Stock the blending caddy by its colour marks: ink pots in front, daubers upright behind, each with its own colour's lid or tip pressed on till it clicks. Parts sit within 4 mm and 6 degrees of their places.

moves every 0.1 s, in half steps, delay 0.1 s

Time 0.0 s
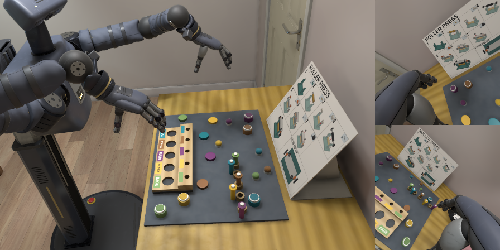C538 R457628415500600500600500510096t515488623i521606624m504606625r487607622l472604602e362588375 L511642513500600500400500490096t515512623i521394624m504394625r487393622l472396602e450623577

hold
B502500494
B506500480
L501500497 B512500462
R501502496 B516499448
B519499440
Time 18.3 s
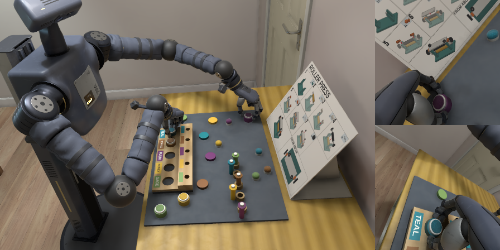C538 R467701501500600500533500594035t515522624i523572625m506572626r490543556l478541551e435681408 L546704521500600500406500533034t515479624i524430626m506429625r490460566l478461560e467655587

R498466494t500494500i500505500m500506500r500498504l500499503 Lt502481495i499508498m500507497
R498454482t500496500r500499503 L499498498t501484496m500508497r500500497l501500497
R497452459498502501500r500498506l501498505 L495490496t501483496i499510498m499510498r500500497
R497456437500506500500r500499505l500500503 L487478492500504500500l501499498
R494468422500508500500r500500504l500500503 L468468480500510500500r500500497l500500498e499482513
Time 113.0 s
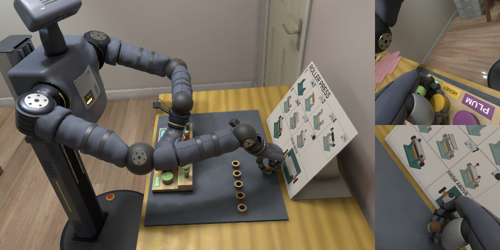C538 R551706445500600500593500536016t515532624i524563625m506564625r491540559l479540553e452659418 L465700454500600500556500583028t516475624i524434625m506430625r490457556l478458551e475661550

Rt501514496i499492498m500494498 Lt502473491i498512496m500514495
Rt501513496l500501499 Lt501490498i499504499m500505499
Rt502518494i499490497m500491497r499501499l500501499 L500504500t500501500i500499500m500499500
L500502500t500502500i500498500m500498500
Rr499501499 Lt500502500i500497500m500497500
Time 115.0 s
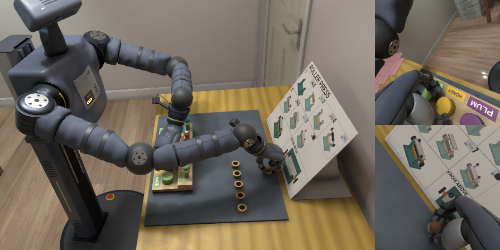C538 R551706445500600500593500536017t515532624i524564625m506564625r490543556l478541551e452659418 L465695453500600500556500583035t515478624i524428625m506429625r490459566l478461559e476658548

Rt502520493 Lt500489500i499511500m500511500
Rt502518494i499490497m500492497 Lt501495499i499502500m500503499
Rt502517494i499491497 Lt503477491i498511496m499511495r500500498l500499498
Rt502516495 Lt500498500i500502500m500501500r500501500l500499500
Rt502515495i498492497m500493497 Lt502483493i499510497m500509497r500500499l500500499
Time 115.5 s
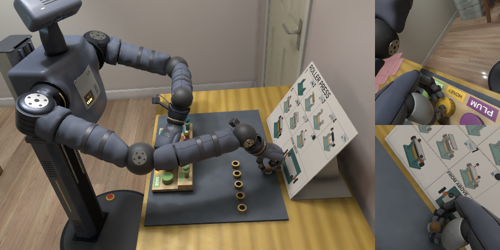C538 R551706445500600500593500536017t515532624i524563625m506564625r490543556l478541551e452659418 L465695453500600500556500583000t516457621i523443623m506444623r490460565l479461559e476658548

Lt498510504i501496502m501497503r500500501l500500501
Lt500494498i500502499m500504499r500499500l501500500
Rt502518494i498490497m500492497 L500504500t501488495i499506498m499506497r500500497l501500497
Rt502521492i498488496m499490496 L500512500t500506502i500499501m500497501r500500501l500500501
Rt502523492m499489496 L500520500
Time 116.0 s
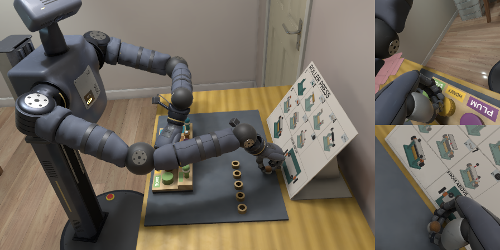C538 R551706445500600500593500536017t515532624i524563625m506564625r490543556l478541551e452659418 L465695453500600500556500583000t516454620i523445623m506447623r490460564l479461558e476659548

L500522500r500500502l500500502e498506501
L501528502t499507503i501496502e498508504
L501538502t499508503m500497502e495514503
Rt502520493i498489497m500490496 L501542502t499509503i501495502m500497502
Rt502519494m500491497 L501544502t499511503i501494502m500496502
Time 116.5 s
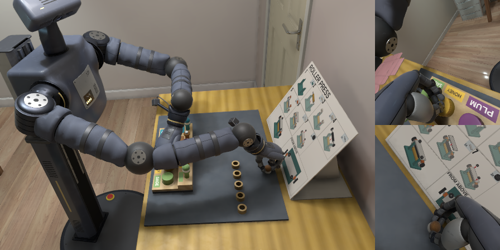C538 R551705446500600500593500536016t515532624i524563625m505564625r490543556l478541551e452659418 L465697452500600499556501583000t516459623i523445624m506443624r490460566l479461560e476659549

Rt502518494i498490497 L501530502t499512503i502493502
Rt502517495m500492497 L504508502t498513503i502492502
Rt501515495i499491497m501493497 L502496503t498514504i502491503m501495503
Rt501514496i499492498 L501494502t498513503
Rt501513496i499493498m500494498
